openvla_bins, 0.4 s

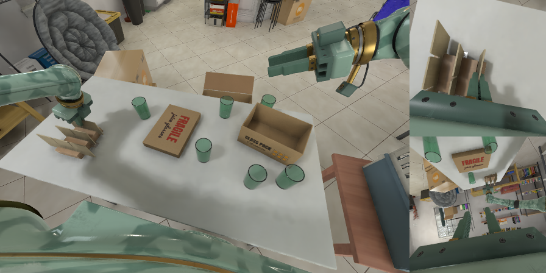R 154 -157 350, -88 5 48, -26 80 -55, 32. L -480 -56 608, -39 49 78, 26 -76 60, 2. Base. Head 15 56. Camera 1332, 0 -57 -83

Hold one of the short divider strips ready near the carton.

128 128 128 128 128 128 74 127 118 115 128 128 128 0 128 128 128 128 128
